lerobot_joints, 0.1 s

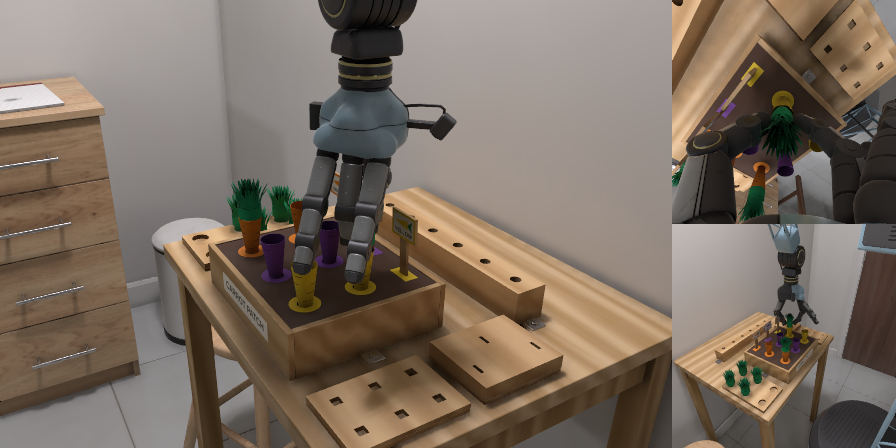R joints -50 67 -30 128 -68 -30 -130, 460 149 146, -1 0 -100, -62 -79 1, 25, tips 0 -28 176, 30 118 163, 0 21 178, -30 114 166. Torso joints 814. Camera 217 -503 472, 28 87 -42, 95 -31 0
{"j1.pos": -50.4, "j2.pos": 67.4, "j3.pos": -29.8, "j4.pos": 128.4, "j5.pos": -67.6, "j6.pos": -29.8, "j7.pos": -129.5, "grip.pos": 17, "thumb_x.pos": 0.0, "thumb_y.pos": -27.9, "thumb_z.pos": 175.6, "index_x.pos": 30.3, "index_y.pos": 118.4, "index_z.pos": 162.6, "middle_x.pos": 0.0, "middle_y.pos": 20.8, "middle_z.pos": 177.8, "ring_x.pos": -30.3, "ring_y.pos": 113.9, "ring_z.pos": 165.9, "t1.pos": 814.0}

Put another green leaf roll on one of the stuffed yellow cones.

{"j1.pos": -50.5, "j2.pos": 68.4, "j3.pos": -29.6, "j4.pos": 127.9, "j5.pos": -66.6, "j6.pos": -30.1, "j7.pos": -130.1, "grip.pos": 15, "thumb_x.pos": 0.0, "thumb_y.pos": -26.4, "thumb_z.pos": 175.1, "index_x.pos": 30.3, "index_y.pos": 119.0, "index_z.pos": 162.4, "middle_x.pos": 0.0, "middle_y.pos": 19.9, "middle_z.pos": 177.8, "ring_x.pos": -30.3, "ring_y.pos": 114.3, "ring_z.pos": 165.6, "t1.pos": 814.2}
